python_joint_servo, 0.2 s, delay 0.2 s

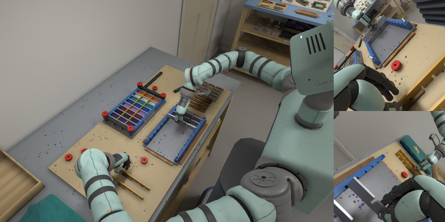R joints 76 50 -64 109 111 -67 -3, 435 -25 81, 0 -1 -100, -1 100 -1, 0, tips 13 34 104, 20 46 106, 5 47 105. L joints 70 76 -71 88 149 -74 -56, 501 289 56, 0 0 -100, 0 100 0, 11, tips 12 -27 105, 20 -51 105, 6 -51 105. Torso joints 222. Base. Camera 195 530 784, 34 -59 -73, -84 -54 5
right.servo_j([1.318, 0.873, -1.121, 1.901, 1.945, -1.162, -0.058])
right.gripper.move(0.000)
right.move_thumb(0.013, 0.034, 0.104)
right.move_index(0.020, 0.046, 0.106)
right.move_middle(0.005, 0.047, 0.105)
left.servo_j([1.225, 1.329, -1.231, 1.528, 2.599, -1.291, -0.973])
left.gripper.move(0.011)
left.move_thumb(0.012, -0.027, 0.105)
left.move_index(0.020, -0.051, 0.105)
left.move_middle(0.006, -0.051, 0.105)
torso.move(0.222)
base.move(0.000, 0.000, 0.000)

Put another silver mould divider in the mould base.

right.servo_j([1.311, 0.872, -1.121, 1.901, 1.935, -1.154, -0.061])
right.move_thumb(0.014, 0.045, 0.100)
right.move_index(0.019, 0.040, 0.103)
right.move_middle(0.005, 0.042, 0.103)
left.servo_j([1.225, 1.329, -1.231, 1.527, 2.601, -1.291, -0.974])
left.move_middle(0.005, -0.051, 0.105)
